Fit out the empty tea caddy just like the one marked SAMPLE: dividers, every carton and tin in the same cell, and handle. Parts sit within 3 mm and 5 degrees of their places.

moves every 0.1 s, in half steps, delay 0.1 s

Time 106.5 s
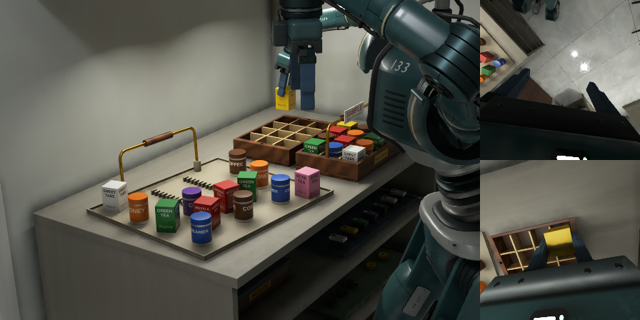C521 R526666827481597513555500584043e585595765 L525592557499600500509500400110e575567509

R500506500
R502516501500502500500
R502528501
R499538502
R500546500500502500500
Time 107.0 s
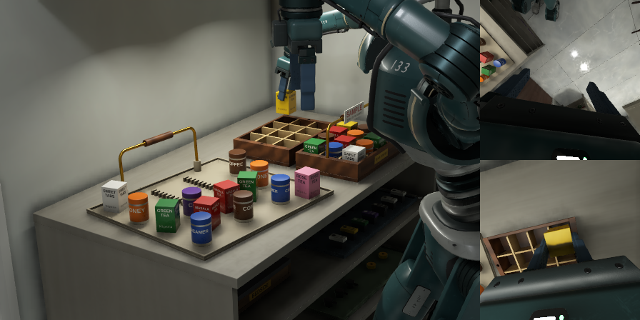C521 R526669827481597513555500583043e585596765 L525592557499600500509500400110e575567509

R500552500
R500552500
R500544500
R500534500
R502522501
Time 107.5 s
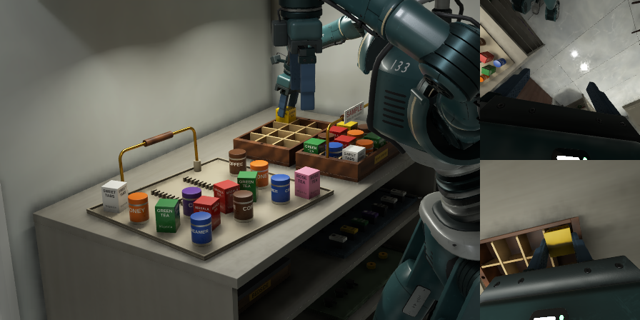C521 R526683827481597513556500583043e581601765 L525592557499600500509500400110e575567509

R500514500
hold
R500502500
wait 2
R500502500500500500510
hold
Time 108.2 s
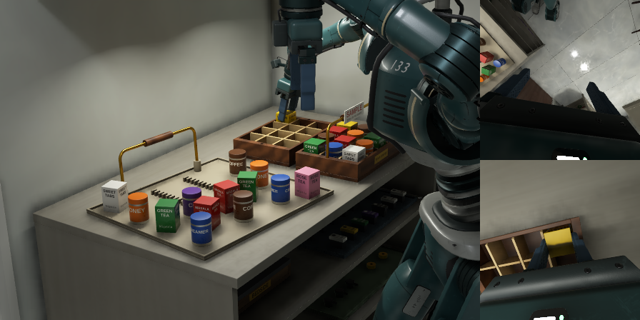C521 R526685827481597513556500583043e580602765 L525592557499600500509500400110e575567509

hold
hold
R500494500
R500482500
R500468500
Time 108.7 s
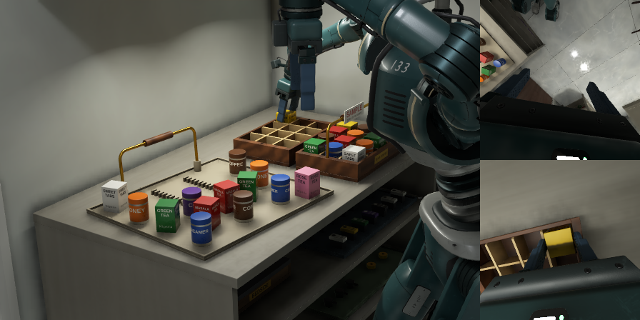C521 R526685827481597513556500583053e580602765 L525592557499600500509500400110e575567509

R500454500
R497448482
R490448453498498499500
R484458422498496496500e542458493
R480474401497496495500e540458489
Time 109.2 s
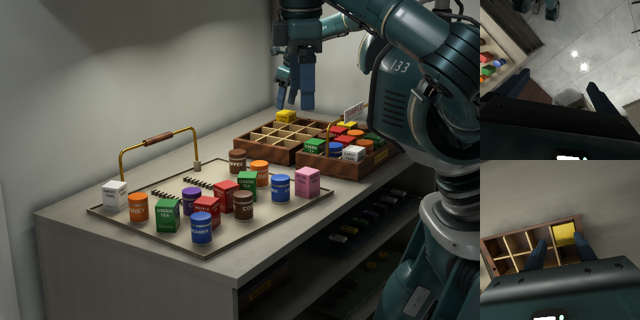C521 R525674822481597513556500583053e586595764 L525591557499600500509500400110e575567509

R476490390495496496500
R478498389497496495500
R478502389497496495500
R477502386497496497500
R477502386497496497500
